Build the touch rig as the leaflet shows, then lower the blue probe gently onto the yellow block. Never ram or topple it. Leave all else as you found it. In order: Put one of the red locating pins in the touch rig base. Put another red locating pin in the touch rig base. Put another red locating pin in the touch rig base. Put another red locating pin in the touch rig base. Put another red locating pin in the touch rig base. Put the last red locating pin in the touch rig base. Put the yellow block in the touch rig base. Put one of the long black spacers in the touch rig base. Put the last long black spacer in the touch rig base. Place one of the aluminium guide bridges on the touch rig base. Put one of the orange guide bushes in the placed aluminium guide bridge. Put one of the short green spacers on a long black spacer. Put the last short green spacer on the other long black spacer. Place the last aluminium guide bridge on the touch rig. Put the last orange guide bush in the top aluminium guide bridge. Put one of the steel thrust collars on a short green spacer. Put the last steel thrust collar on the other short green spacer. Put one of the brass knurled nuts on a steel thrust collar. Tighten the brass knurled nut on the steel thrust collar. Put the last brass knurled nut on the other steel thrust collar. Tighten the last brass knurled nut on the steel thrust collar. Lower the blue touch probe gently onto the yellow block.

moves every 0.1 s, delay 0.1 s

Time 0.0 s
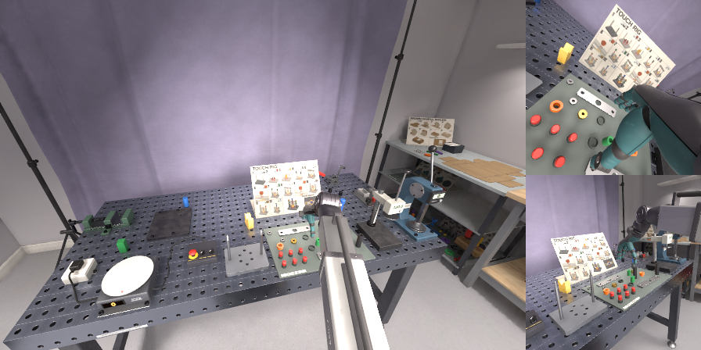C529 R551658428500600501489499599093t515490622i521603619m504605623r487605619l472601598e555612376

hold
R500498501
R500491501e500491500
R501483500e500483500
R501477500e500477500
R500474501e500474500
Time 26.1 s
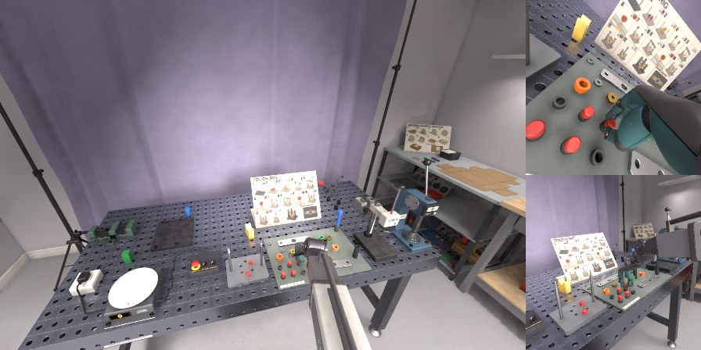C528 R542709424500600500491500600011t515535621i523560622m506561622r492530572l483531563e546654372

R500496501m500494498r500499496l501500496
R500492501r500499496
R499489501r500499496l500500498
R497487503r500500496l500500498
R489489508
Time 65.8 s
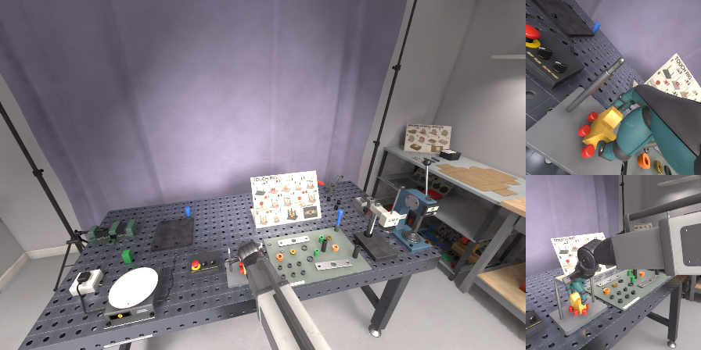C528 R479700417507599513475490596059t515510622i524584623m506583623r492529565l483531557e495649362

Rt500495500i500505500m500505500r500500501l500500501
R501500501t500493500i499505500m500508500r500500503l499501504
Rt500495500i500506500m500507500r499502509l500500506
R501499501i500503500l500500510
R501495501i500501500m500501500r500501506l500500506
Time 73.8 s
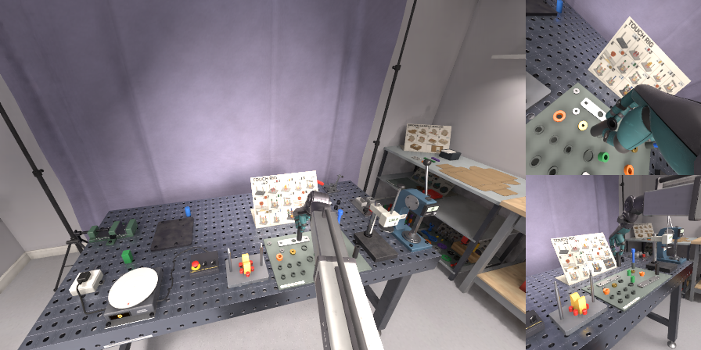C528 R539668436502600492474509596016t515531622i524562623m507563623r492529564l483531556e546619389

R452482484
R453483484
R453484483500501501500
R454487484
R458490487
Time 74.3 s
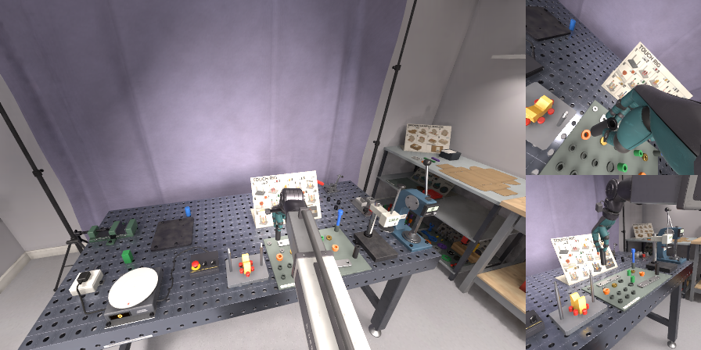C528 R509658425502600492476508597016t515531622i524562623m506563623r492529564l483531556e519609378

R468495491
R478500495
R489501498
hold
hold
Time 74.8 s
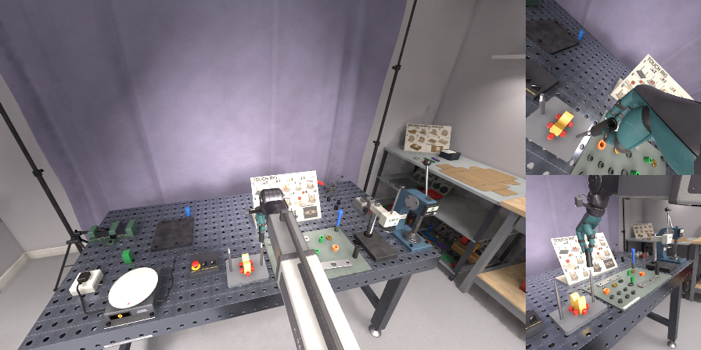C528 R496656421502600492476508597016t515531622i524562623m506563623r492529564l483531556e511609376

hold
hold
hold
R501500501
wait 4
R502500501
hold
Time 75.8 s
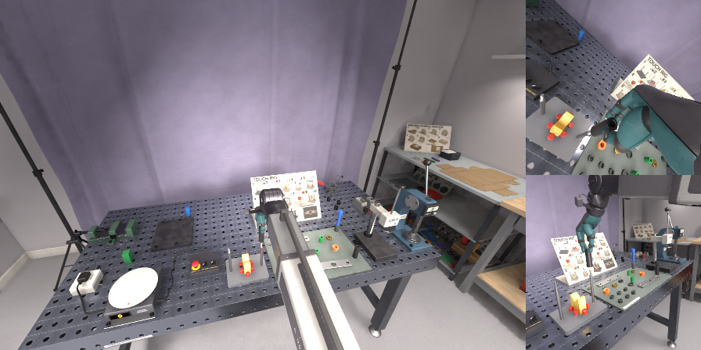C528 R496656422502600492476508597016t515531622i524562623m506563623r492529564l483531556e511609376

hold
hold
R501501500501500499500
R501503499503500499500
R500503498504500500500
R500503498503500500500
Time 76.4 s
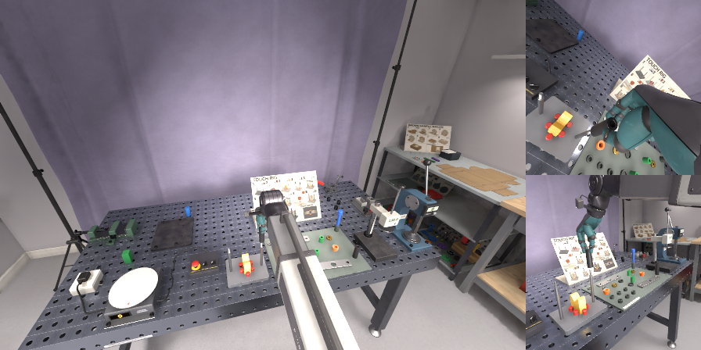C528 R496657421503600495476506597016t515531622i524562623m506563623r492529564l483531556e511609374

R501504500502500500500
R501504501
R501504501
R501506501
R501511500
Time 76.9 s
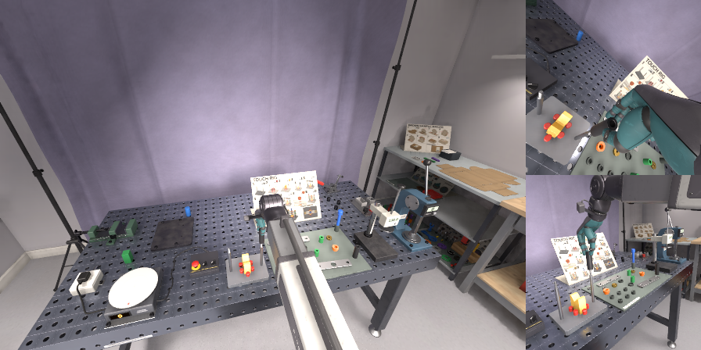C528 R496659421503600497476503597016t515531622i524562623m506563623r492529564l483531556e511612372

R501516500
R501517501
R501515501
R501509500
hold
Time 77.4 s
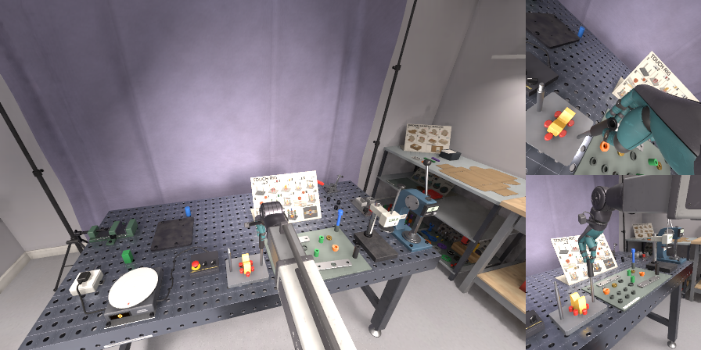C528 R496667421503600497476503597016t515531622i524562623m506563623r492529564l483531556e511618372

hold
R501507501
R501516501
R500524501
R500530500
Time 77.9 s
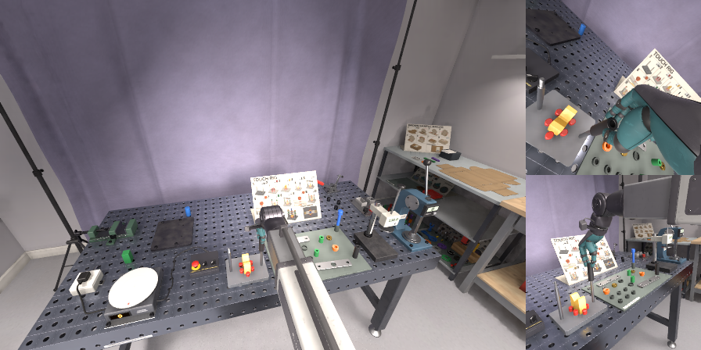C528 R496674421503600497476503597016t515531622i524562623m506563623r492529564l483531556e511624372

R501535500
R501536500
R501533501
R501529501t501517494i498491498m500489495
R501521500
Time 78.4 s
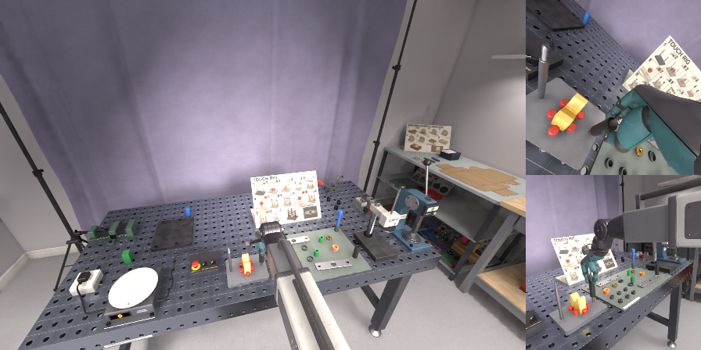C528 R496691421503600497476503597016t515531622i524562623m506563623r492529564l483531556e511637372

R501514500
R501508500
hold
Rt501515495i499493498m499491496
Rt501512496i499495499m499492497
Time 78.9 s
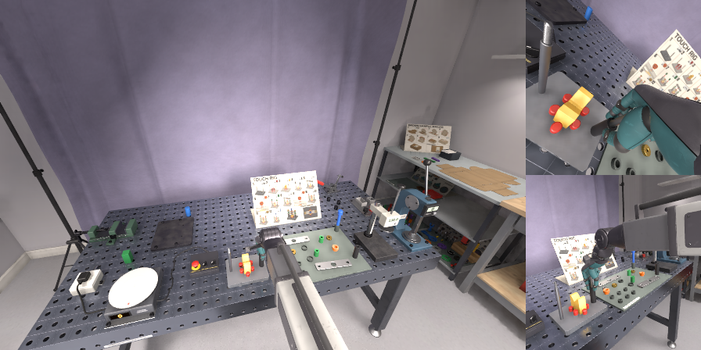C528 R496696421503600497476503597016t515531622i523561623m507563623r492529564l483531556e511643372

Rt501514495i499494498m499491496
Rt501516495i499493498m500490496
Rt501512496i499494499m500492497r500500499
R501499501t500504499i500498500m500497499l500500501
Rt500499500i499500500m499500500r499500500l499500500
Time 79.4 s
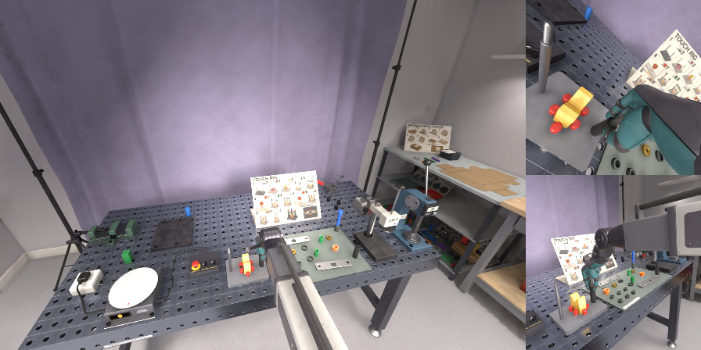C528 R496696421503600497476503597017t516531622i524562623m506563623r492529564l483531556e511643372

Rm500501500r499500500l501500500
Rt500499500i500501500r500500499l501500500
Rt500499500i500501500m500501500r501500500l501500500
Rt500497500i500503500m500503500
Rt500494500i500508500m500507500r500500503l500500502
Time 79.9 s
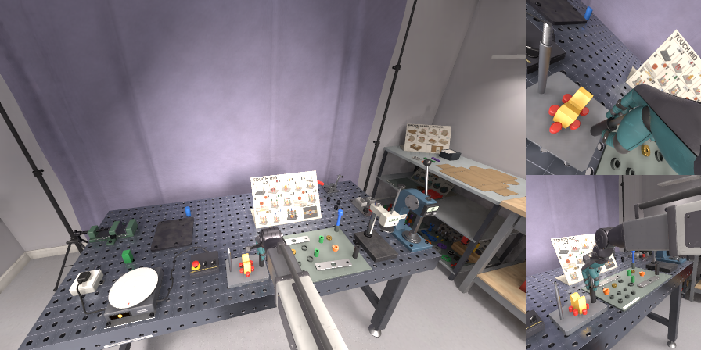C528 R496696421503600497476503597021t516528622i524564623m506565623r492529564l483531556e511643372

Rt499500500i500503500m500501500
R501499500t500498500i500503500m500502500r499501509l500500508
R501497500t500496500i500504500m500504500l500501510
R501490501t500496500r499502507l500501506
R501481501r500502505l500500505
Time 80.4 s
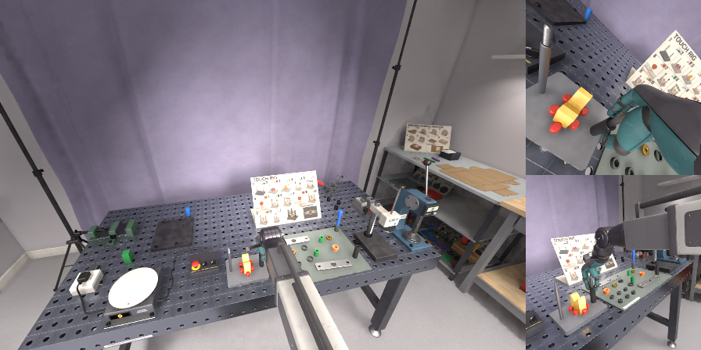C528 R496695421503600497476503597032t515524622i523571623m506571623r492529573l482531565e511642372

R501469501r500501503l500500504
R501460501r500501503l500500504
R506458502
R515463504l500501502
R531481507
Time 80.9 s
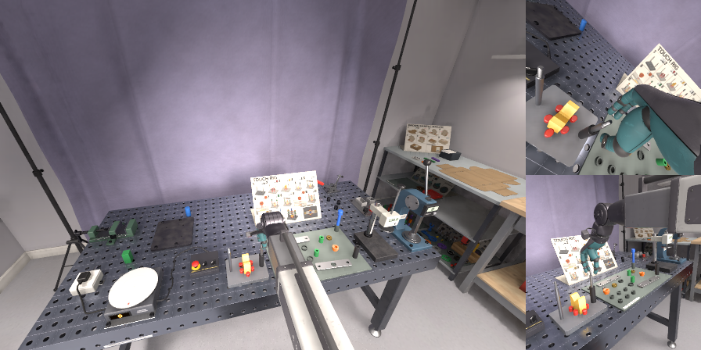C528 R498676421503600498476503597036t515522622i524573623m506573623r491531578l482531569e512627372

R544498509
R550505509
R552507509
R552508508
R551509508
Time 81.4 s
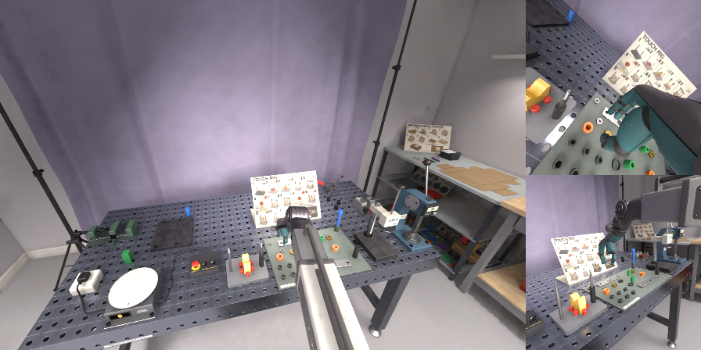C528 R523675426502600497476503597036t515522622i523573623m506573623r491531578l482532570e531625376

R551510508
R550509508
R550509508499501500500
R551510508497501500500
R551510508497501500500
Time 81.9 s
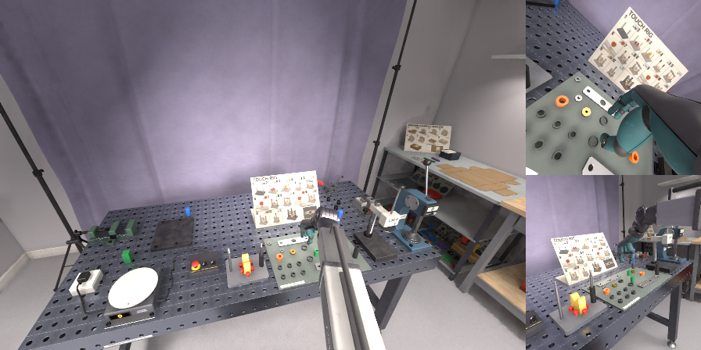C528 R551680430502600496477504597036t515522622i523573623m506573623r491531578l482532570e554629380

R550510508498502500500
R550510508498502499500
R551510508498501499500
R550510507
R550510506
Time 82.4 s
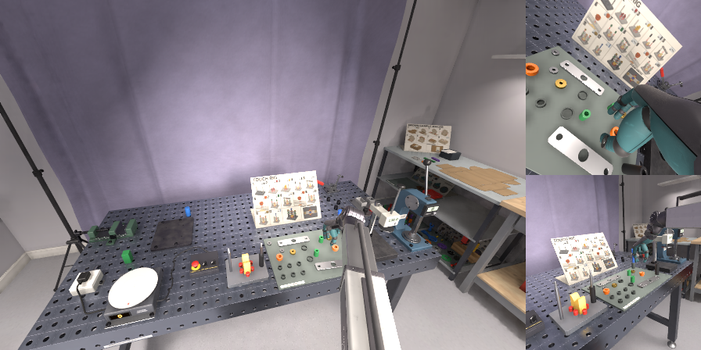C528 R582686434502600492479508597036t515522622i523573623m506573623r491531578l482532570e582634388

R549510506
R549510506
R547509506500500500500
R543509504
R533507502
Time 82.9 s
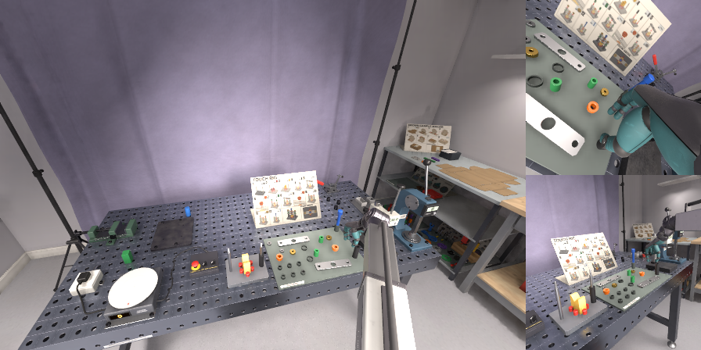C528 R605691436501600492479508597036t515522622i523573623m506573623r491531578l482532570e601637392

R522504501
R511502500
hold
hold
R499500501
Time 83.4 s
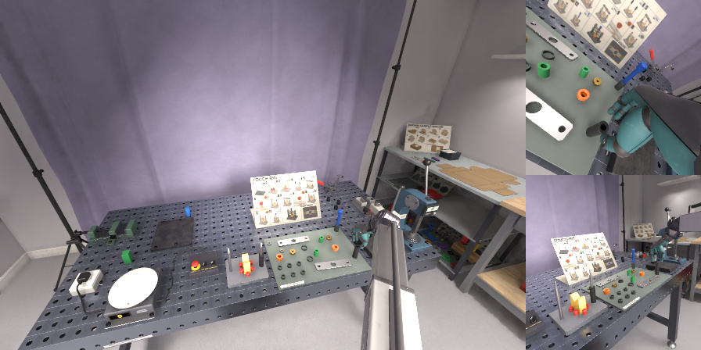C528 R614693436502600492479508597036t515522622i523573623m506573623r491531578l482532570e611639392

hold
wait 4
R498500500
hold
hold
R500500501
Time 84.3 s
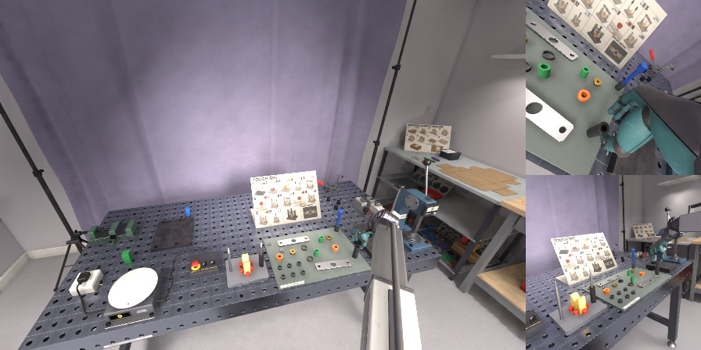C528 R613693436502600492479508597036t515522622i523573623m506573623r491531578l482532570e610639392

hold
R500503500t500504500i500494500m500495500
R500509498t500506500i500492500m500494500
R500513498i500492500m500494500
R500513500t500505500i500492499m500494500
R499509501t500505500i500493499m500494500
R499504500t500505500i500494499m500494500
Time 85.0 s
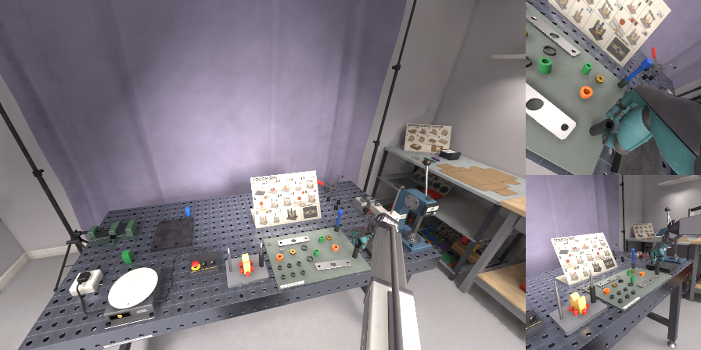C528 R614697436502600492479508597023t515528622i524564623m506567623r491531578l482532570e610643392

Rt500500499i500501500m500494499
Rt500503499i500499500m500498499
Rt501510497i499496499m500496498r500500498
Rt502518495i499492498m500494497r500499496l501499497
R500500501t501516495l502499496
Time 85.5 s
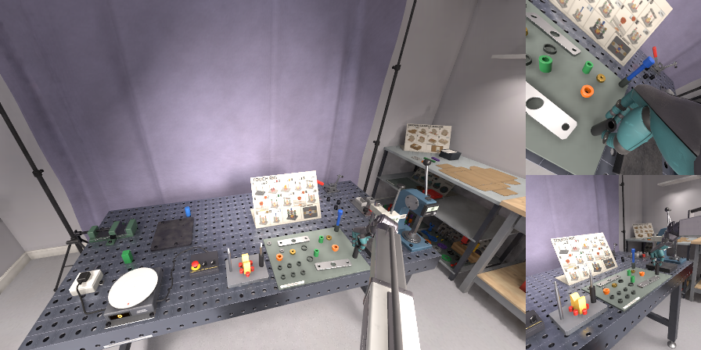C528 R613698436502600492479508597019t515528622i524562623m506562623r491531578l482532570e610644392

Rm500493497r500499496
Rr500499496l502500496
Rr500499496l501499496
Rr500499496l501499496
Rr500499496l501499496
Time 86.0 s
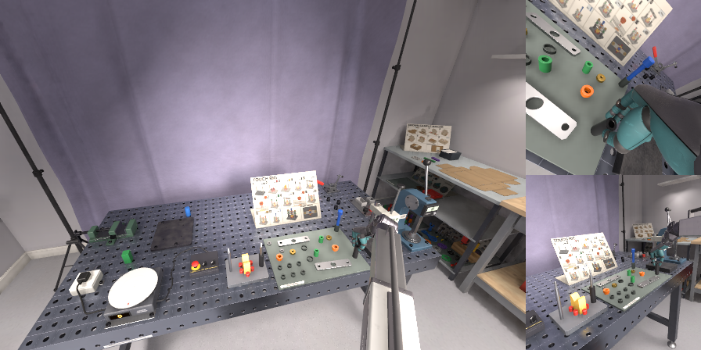C528 R613698436502600492479508597017t515530622i524561623m507562623r492530573l484530563e610644392

Rr500499496
R500498500r500499496l500500498
R500495500r500499496l500501498
R498491500
R494490500r500500496l500501499
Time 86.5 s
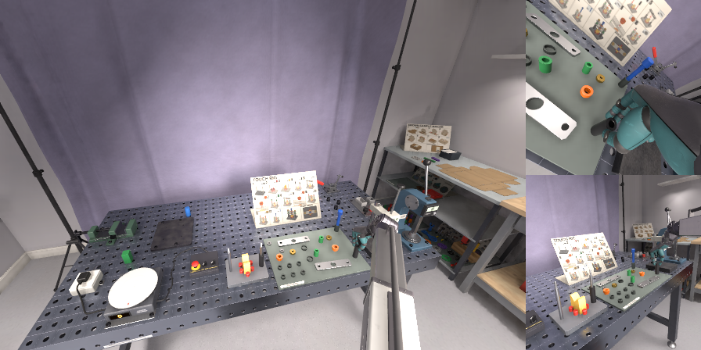C528 R613697436502600492479508597017t515530622i524561623m507562623r492528568l483530558e610642392

R488489498
R481488497
R472486495
R463484493t502514495r500500497l501500500
R457482492t502515495i498492498m499492497
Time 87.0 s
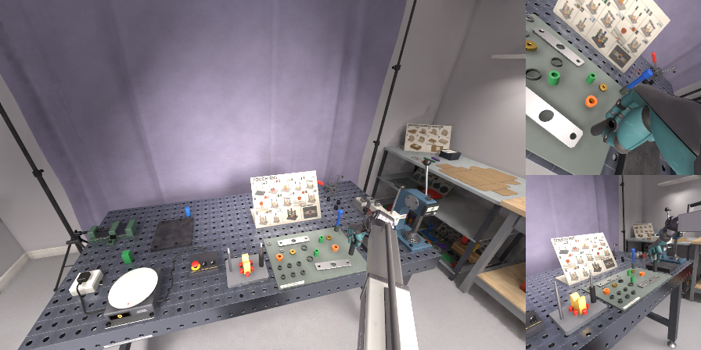C528 R605691434502600492479508597017t515530622i524561623m507562623r492528566l483531557e602638390

R454481491t502516495i498491498m499491497
R452481491t502518494i498490498m499490496
R452481492t503519493
R452481492
R452482491
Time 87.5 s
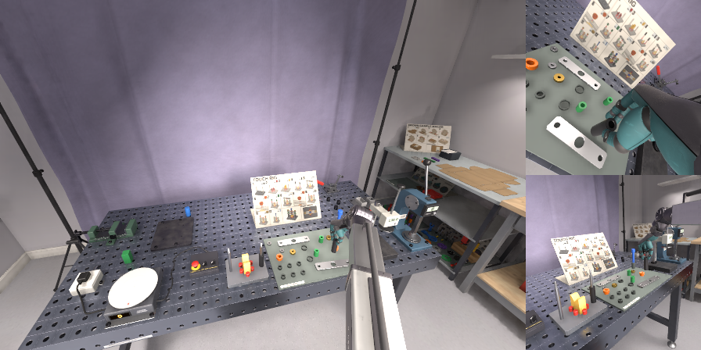C528 R577679429502600492479508597016t515530622i524561623m506561623r492528564l483531556e575627382

R452482491
R452482492
R452483492
R452483492
R452484492
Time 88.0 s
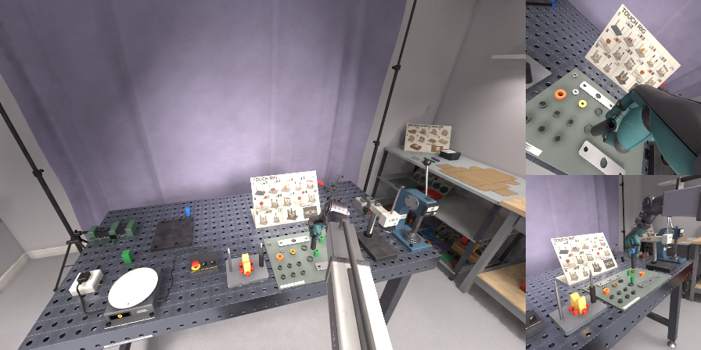C528 R553670424502600492479508597016t516530622i524561623m506561623r492528564l483531556e557620377

R452484493
R451485493
R451485493
R451486492
R451487493499500500500t501519493
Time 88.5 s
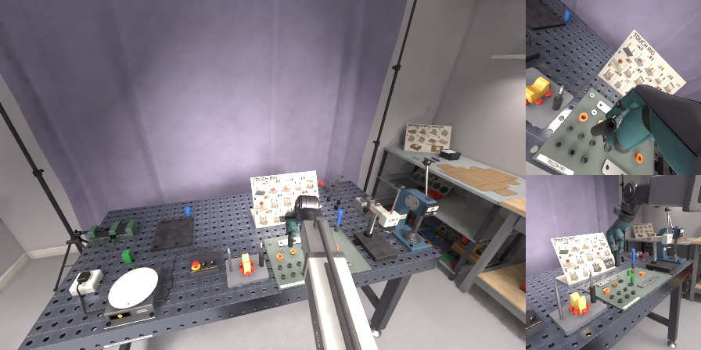C528 R525661420502600492479508597016t516530622i524561623m506561623r492528564l483531556e534613373

R450487493
R450488494
R450489494500501501500
R450490494
R450493495
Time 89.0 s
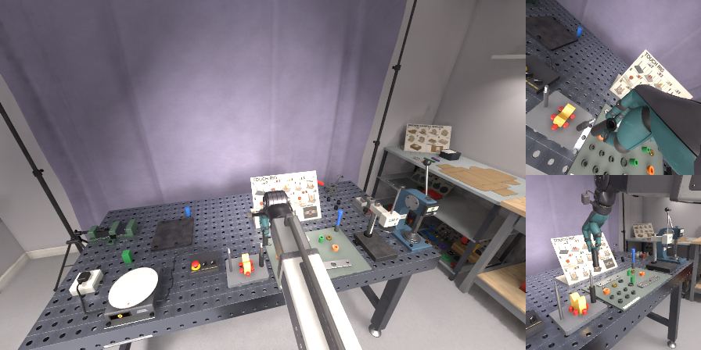C528 R497655415502600491480509598016t515530622i524561623m506561623r492528564l483531556e511607370

R449496496
R451499497
R454503498
R462507500
R474509501
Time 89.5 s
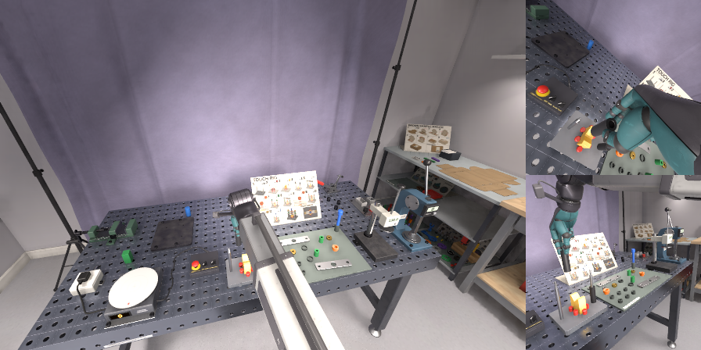C528 R470653413502600491480509598016t515530622i524561623m506561623r492528564l483531556e488606369

R486508502
R496504502
R500500501
hold
hold
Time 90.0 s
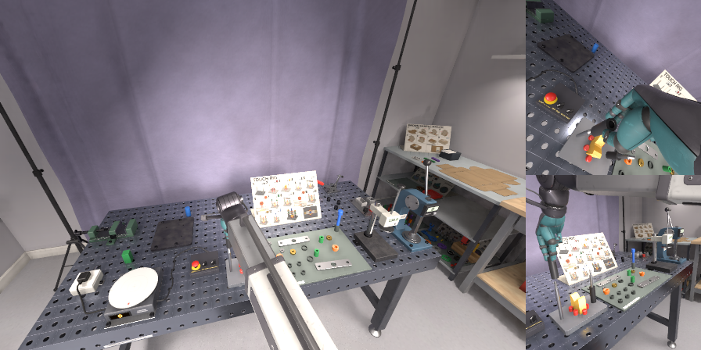C528 R462656413501600491480509598016t515530622i524561623m506561623r492528564l483531556e481608369

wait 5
R503500501
hold
hold
hold
R501502500502500500500
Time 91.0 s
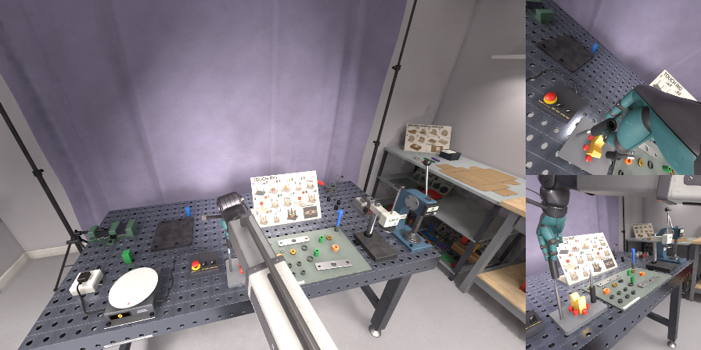C528 R462656413501600491480509598016t515530622i524561623m506561623r492528564l483531556e482608369

R500503500
R500504500502500501500
R500505501
R501506500
R501508500
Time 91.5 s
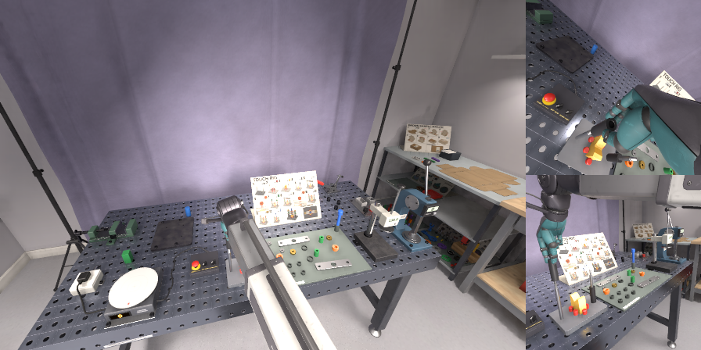C528 R462658413501600494480506598016t515530622i524561623m506561623r492528564l483531556e482611368

R501512501
R501516501
R501516501
R501512501
R501507500
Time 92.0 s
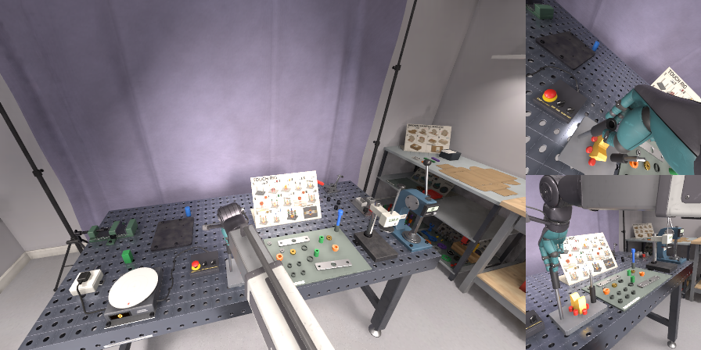C528 R462665413501600494480506598016t515530622i524560622m506561623r492528564l483531556e482616368

hold
hold
hold
R501507501
R501516501
R501524501
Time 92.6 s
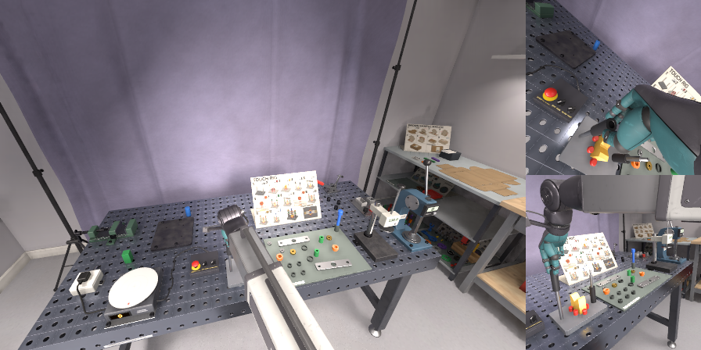C528 R462668413501600494480506598016t515530622i524560622m506561623r492528564l483531556e482619367

R502530501
R502534501
R502536500
R502534501
R502529501
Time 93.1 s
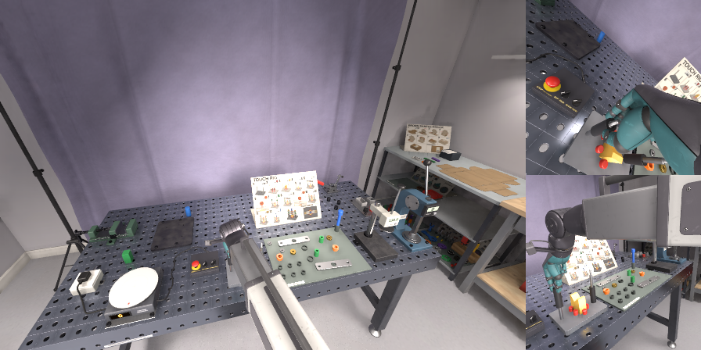C528 R462685413501600494480506598016t515530622i524561622m506561623r492528564l483531556e482633368

R502522500
R502515500
R502508501
hold
hold
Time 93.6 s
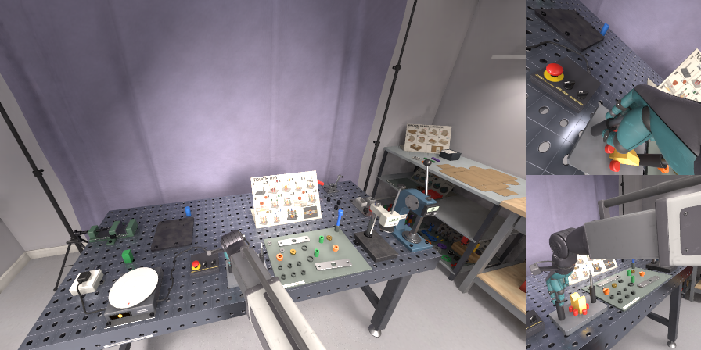C528 R462696413500600494480506598016t515530622i524561623m506561623r492528564l483531556e482642367

hold
R502499501t501510498i499495499m500496499r500500499
R502498501t500501500i500501500m500501500r500499500l500500499
Rt500499500r499500500l499500500
Rr500501500l500500501
Rt500499499i500501500m500501499r500501500l500500501
Rm500501500l501500500
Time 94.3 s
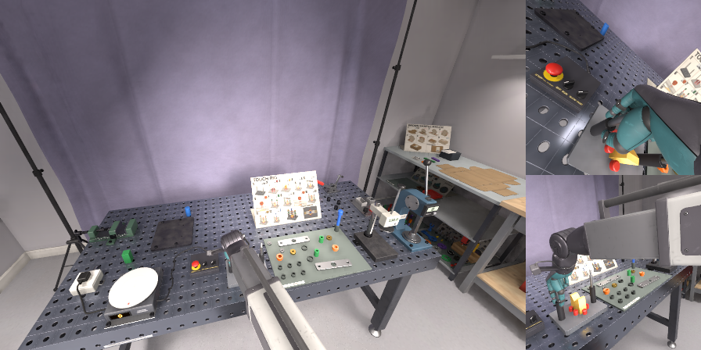C528 R462695413500600494480506598020t515528622i524563623m506563623r492529565l483531556e482642368

Rt500496499i500505500m500505500l501500501
Rt500498500i499505500m500503500r500500503l500500502
Rt500496500i499507500m500506500r500501506
R501497500t500494500i500507499m500507500r499501507l500500508
R501488500t500492500i500509500m500510500r499502508l500501507
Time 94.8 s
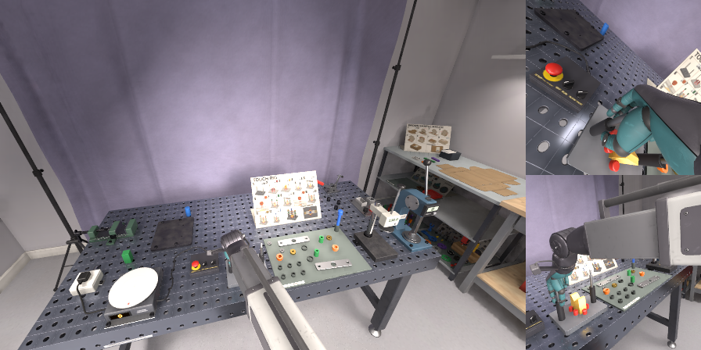C528 R462695413501600494480506598032t515523622i524570623m506570623r492529570l483531559e482641367

R501478501t500490500i500510500m500511500r499502507l499501507
R501467501t500494500i500507500r500501503l499501505
R502458502t500497500m500504500r500501503l500501506
R506456506l500501505
R514463513l500501502
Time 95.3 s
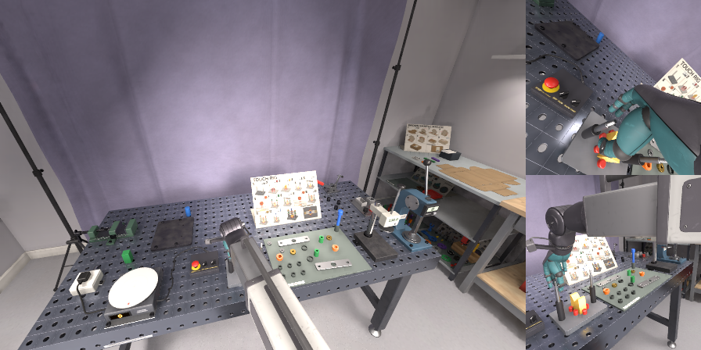C528 R462678414501600495480505598050t515515622i524580623m506580623r491531577l482532568e482630367

R525484525500500500500l500501502
R535503534501500500500
R539514536l500500501
R539517534501499500500
R539519532
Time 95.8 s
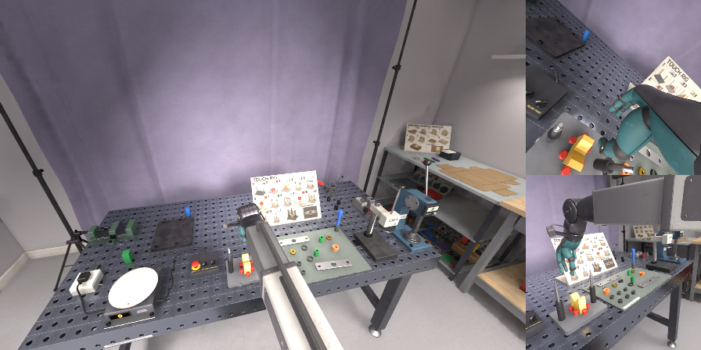C528 R480676430501600495479505598050t515515622i524580623m506580623r491532579l482532570e497626383

R540519531501500500500
R540520529502500500500
R542522528
R542522526
R542522524501500500500
